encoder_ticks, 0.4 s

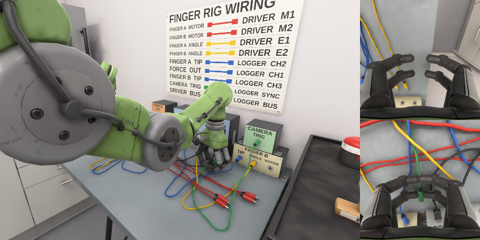R joints -7 16 29 56 135 127 65, 577 -136 10, 0 0 -100, 21 98 0, 0, tips 18 -7 129, 18 4 129, -18 12 128, -18 -10 128. L joints 16 -17 64 62 125 141 18, 466 311 60, 0 0 -100, 1 100 0, 21, tips 18 18 131, 18 -19 130, -18 -18 131, -18 18 131. Torso joints 726. Base. Camera 86 -402 370, 73 61 -32, 65 -76 1
1968,2235,2375,2688,3586,3488,2782,0,18,-7,129,18,4,129,-18,12,128,-18,-10,128,2234,1859,2778,2754,3469,3657,2256,21,18,18,131,18,-19,130,-18,-18,131,-18,18,131,726,0,0,2048

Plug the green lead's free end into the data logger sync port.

1958,2212,2509,2679,3461,3668,2656,0,18,9,118,18,-19,110,-18,-12,113,-18,14,112,2234,1858,2778,2754,3469,3656,2256,21,18,18,131,18,-18,130,-18,-18,131,-18,18,131,726,0,0,2048
